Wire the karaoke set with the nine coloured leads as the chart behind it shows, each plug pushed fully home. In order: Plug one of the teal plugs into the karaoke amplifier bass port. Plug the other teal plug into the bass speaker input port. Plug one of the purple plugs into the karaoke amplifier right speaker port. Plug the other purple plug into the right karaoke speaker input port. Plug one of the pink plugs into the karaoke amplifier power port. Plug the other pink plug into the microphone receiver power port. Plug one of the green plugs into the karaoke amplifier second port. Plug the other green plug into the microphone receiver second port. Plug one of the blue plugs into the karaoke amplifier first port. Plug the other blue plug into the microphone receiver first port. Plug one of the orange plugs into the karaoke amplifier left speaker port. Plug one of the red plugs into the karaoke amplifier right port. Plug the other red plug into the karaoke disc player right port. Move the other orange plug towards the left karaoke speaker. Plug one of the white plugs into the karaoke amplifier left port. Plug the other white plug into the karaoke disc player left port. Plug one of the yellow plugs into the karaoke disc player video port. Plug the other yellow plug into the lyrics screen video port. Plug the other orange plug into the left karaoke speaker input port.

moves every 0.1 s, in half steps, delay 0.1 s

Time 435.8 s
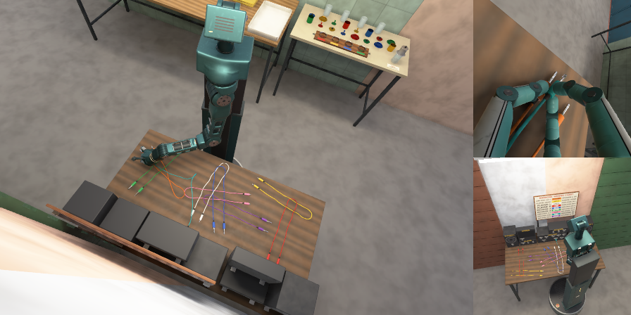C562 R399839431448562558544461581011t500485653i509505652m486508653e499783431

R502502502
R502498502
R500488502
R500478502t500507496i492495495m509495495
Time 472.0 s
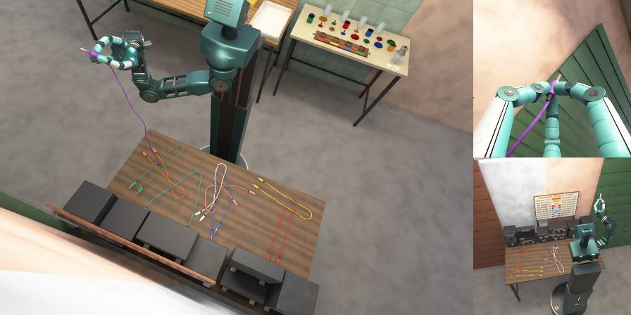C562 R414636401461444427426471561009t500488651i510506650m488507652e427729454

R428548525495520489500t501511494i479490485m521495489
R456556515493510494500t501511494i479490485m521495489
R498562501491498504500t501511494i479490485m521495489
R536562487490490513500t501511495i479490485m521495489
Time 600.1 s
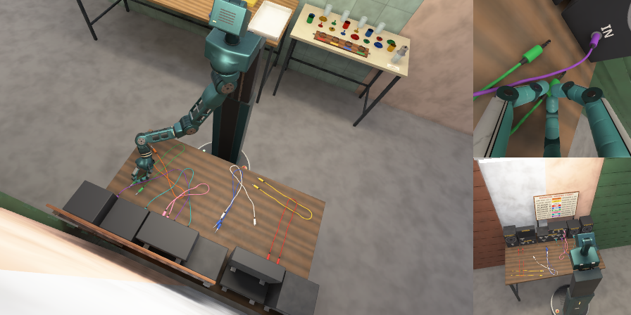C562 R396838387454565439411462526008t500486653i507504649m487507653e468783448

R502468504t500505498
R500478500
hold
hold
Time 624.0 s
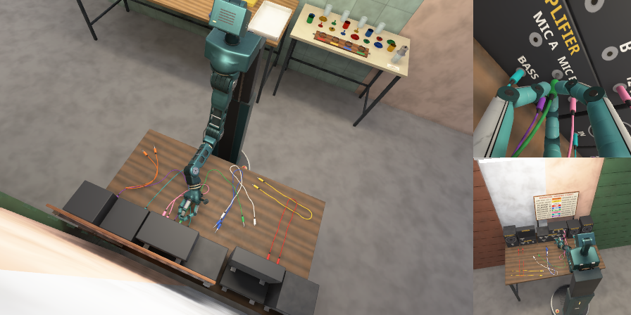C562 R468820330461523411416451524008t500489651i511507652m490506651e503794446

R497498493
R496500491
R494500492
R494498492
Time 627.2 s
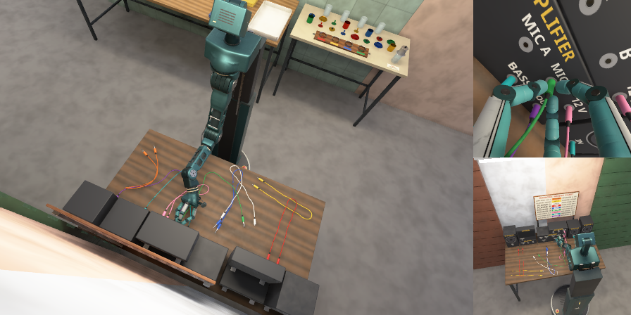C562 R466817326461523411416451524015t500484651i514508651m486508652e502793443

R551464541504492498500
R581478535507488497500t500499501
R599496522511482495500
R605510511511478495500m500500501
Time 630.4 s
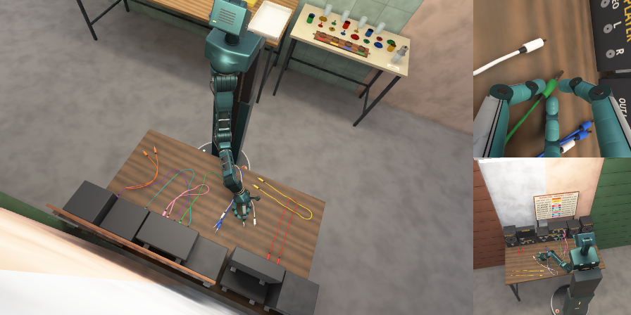C562 R548840338511564424419462455022t500481652i516510652m483510653e515793438

Rt500499501
hold
Rt500501501i499499501m503498500
Rt500504501i497498501m505497500
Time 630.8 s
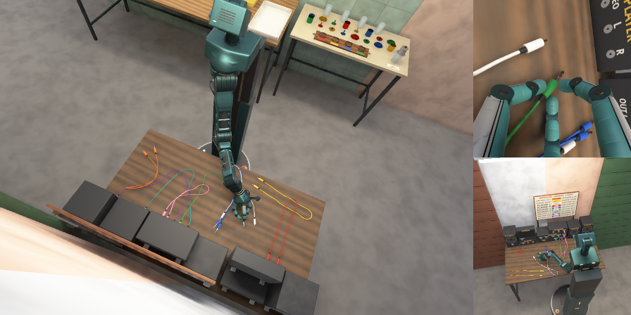C562 R548840338512564424419462455021t500482652i517510652m484510653e515792438

hold
Ri495497500
Rt500501500i498499499m503498499
Rt500504498i495497497m507496496
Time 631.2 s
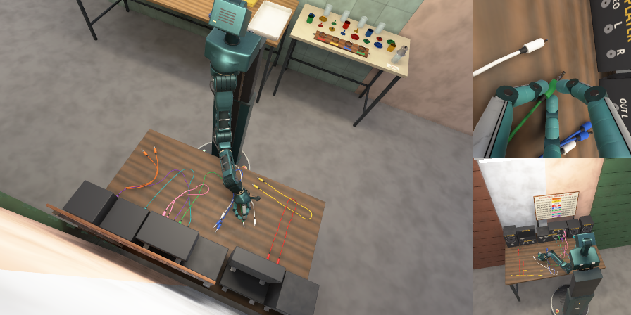C562 R548840338512564424419462455014t500485653i513507653m486508653e515792438

Rt500508496i492495495m511494494
Rt500509496i491495495m513493493
Rt500508496
R500498500
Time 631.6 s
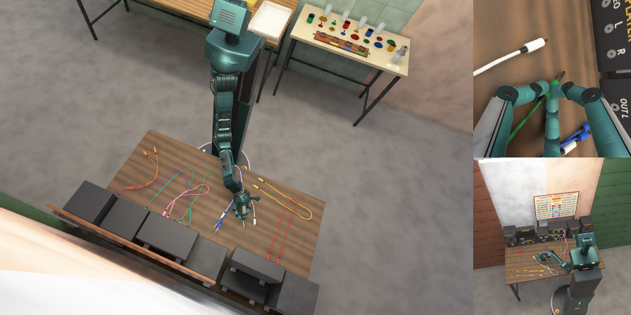C562 R548841338511564424419462455006t500486652i505503648m487507653e515792438

R500492500i498499499
R500480500t500507497i501500500m510494495
R500472500t500505497i502501501m508495495
R500466500
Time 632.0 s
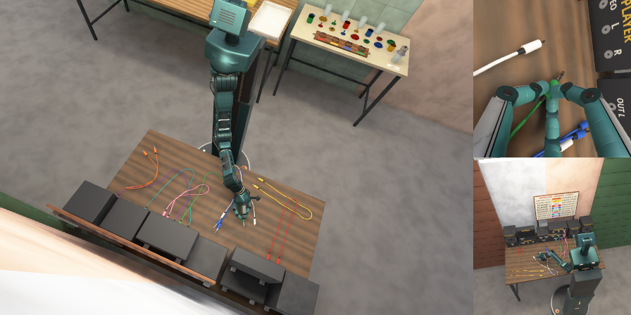C562 R548838338511564424419462455006t500486652i504503648m487507653e515793439

R500464500t500503498i504502502m505497497
R500476500
Rm505497498
Rm505497498
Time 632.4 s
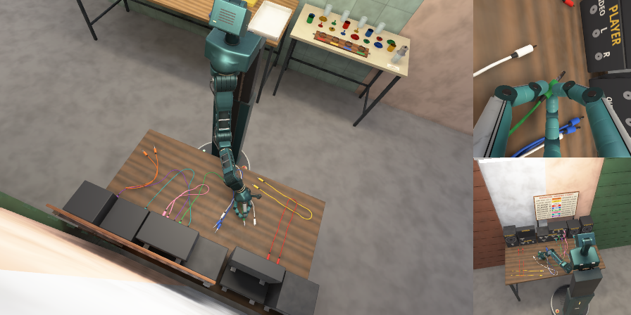C562 R548832338511564424419462455010t500485652i508505650m487507652e515793439

hold
R504500498
R519500494500504500500
R538500488500508500500
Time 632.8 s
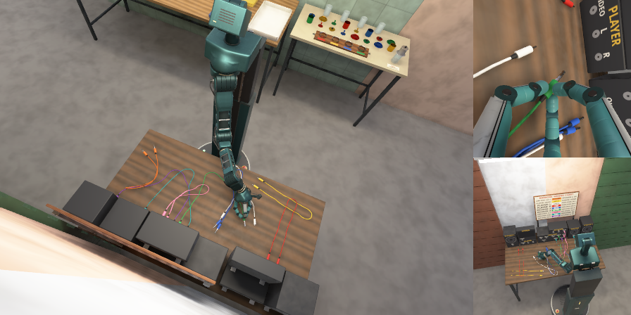C562 R548832337511564424419462456010t500485652i508505650m487508653e515792438

R554502483500512500500
R562504482500514500500
R555510485500512500500t500504499i499500500m506496497
R541512489500510500500t500505498i498499499m507495496
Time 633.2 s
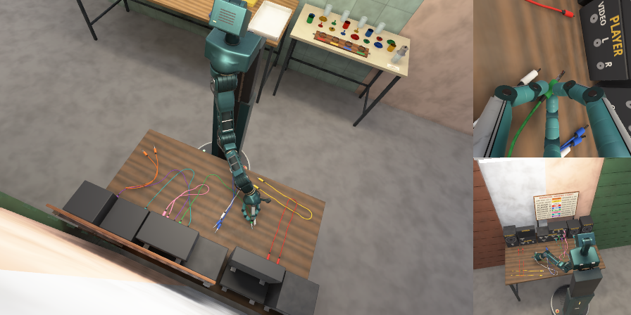C562 R561833333503564423415461464010t500485652i508505650m487507653e521790433

R525516493t500506498i497498499m508495496
R514516496499504498500i499499500m506495497
R506516499t500504499i502501501m505496498
R502514499500500500500t500503499i502501501m504497498
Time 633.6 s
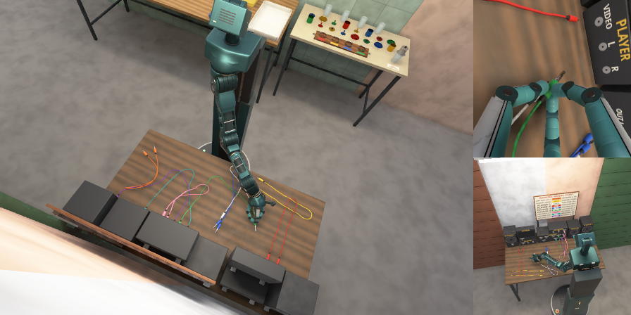C562 R565837332500564423414462467008t500486652i506504649m487507653e523789432

R500514500t500501499i500500499m502499499
R498516501t500500499m500500499
R498514501500500500500t500499500i500500499m499501500
R499512498498500501500t500499500
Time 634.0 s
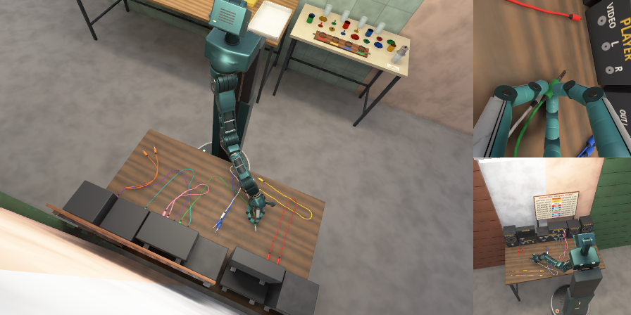C562 R565838332501564423414462468011t500484652i508505649m486508653e524789431

R499510498t500499500
hold
Rt500503500i504502502m503498499
Rt500504500m505497499
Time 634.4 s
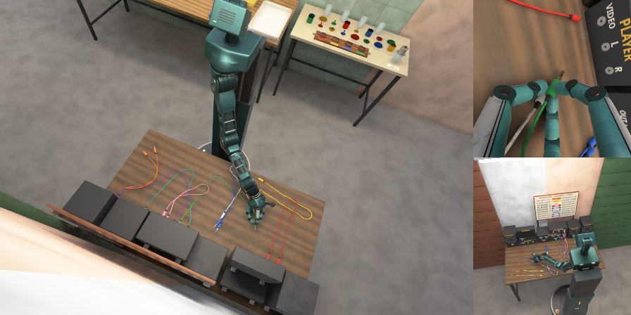C562 R565839332501563422414461468014t500483652i511506650m486508653e524789432

Rt500504500m505497500
Rt500501500m501500500
Rt500503498i494497497m504498497
Rt500506497i489494495m508496495
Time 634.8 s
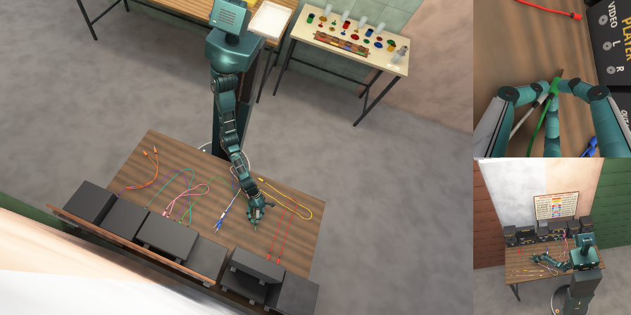C562 R565840332501563422414461468013t500487653i515509652m488507653e524789432

Rt500506497i491495496m509495495
R500494500t500504498i493496497m506496497
R500488500
R500480500
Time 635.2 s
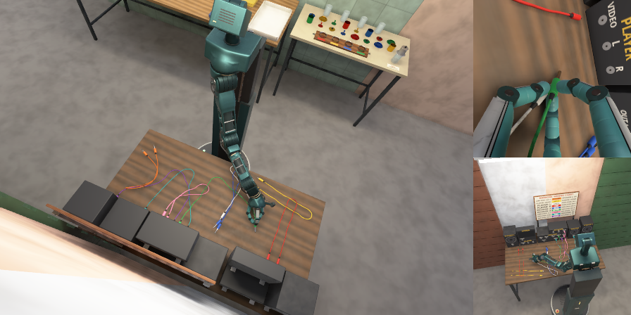C562 R565839332501563422414461468011t500488652i514508652m489506652e524789432

R500474500
R500468500
R500470500
R500482500
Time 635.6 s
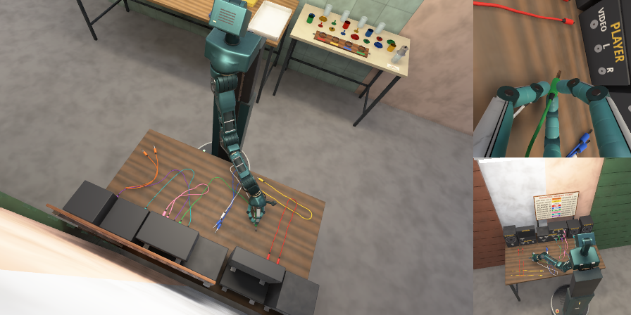C562 R565833332501563422414461468011t500488652i514508652m489506652e523789432

hold
hold
hold
R496478500t500508496i488493494m510494494
R489452500497502499500t500513493i482489489m517490489
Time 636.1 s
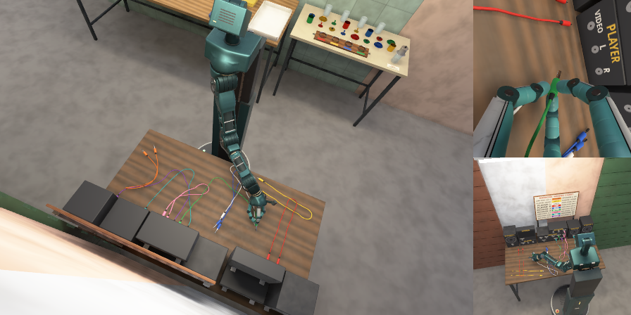C562 R565831332501563423414461468011t500488652i514508652m489506652e523789432

R472432506496504500500t500514492i481489488m518489488
R454422509496506500500
R438422512494508501500t500514492i480488486m518489487
R429430512489510500500t500516491i477487484m521487485
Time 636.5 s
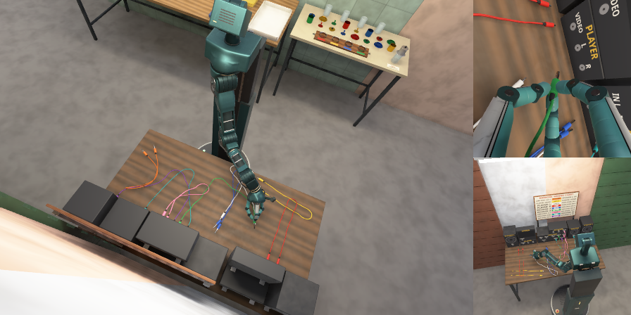C562 R559818333499561421413461471009t500489651i513507652m490506651e521790434

R421440513489512500500t500518489i475485482m523486483
R416446513490514502500t500519489i474485481m524486482
R412452514488514503500
R410456513488514503500
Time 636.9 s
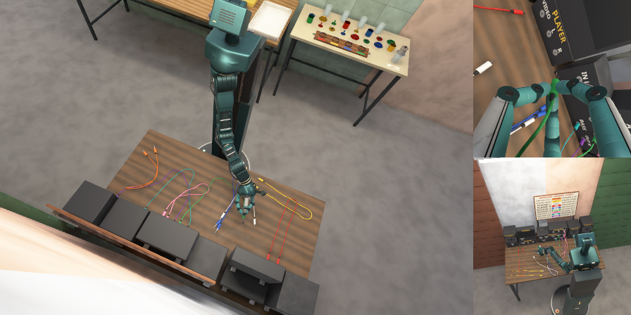C562 R540803336491554416411458482008t500489651i513507651m490505651e515793440

R409460511487514501500
R407466512488514503500
R405470513488514503500
R404476511488514503500
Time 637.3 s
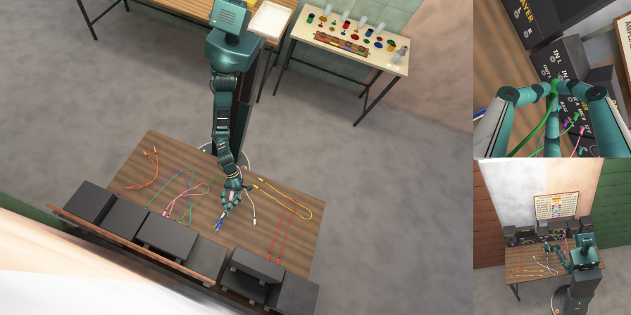C562 R522795338483547414410456493008t500489651i513507651m490506651e512794444

R403480508486516504500t500514492i480488486m517489488
R400484506487516506500t500513494i481489488m516490490
R399490505487514506500t500513493
R400498500489514505500m516490490
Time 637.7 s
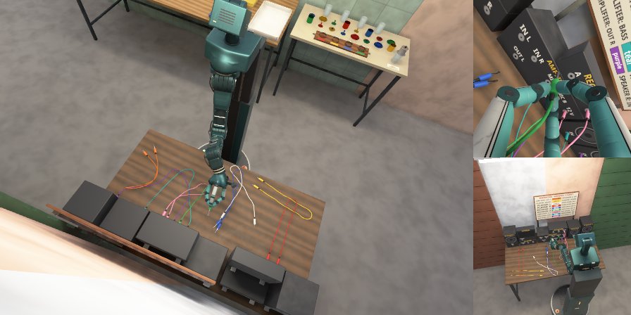C562 R500791340473539412411454507008t500489651i513507651m490506651e508795448

R401508493488514503500m516490489
R407518486489514505500m516490489
R423528479493510503500
R441532475495508502500t500515491i478487485m519488487
